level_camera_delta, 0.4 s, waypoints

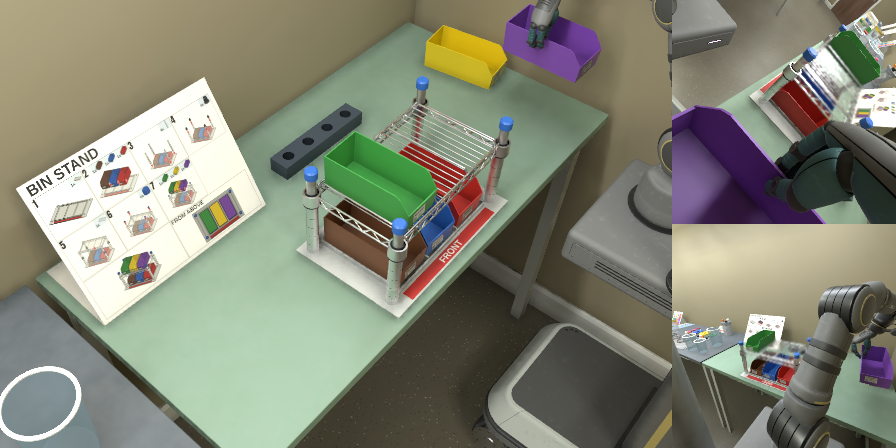R 448 906 1347, 12 98 16, -63 20 -75, 0, tips 14 35 104, 18 44 105, 4 44 105. Base. Camera 1146, 1 74 67, 100 -1 0

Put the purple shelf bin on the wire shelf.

R398416394500500500500t504533478i498478487m500488493 B500500500
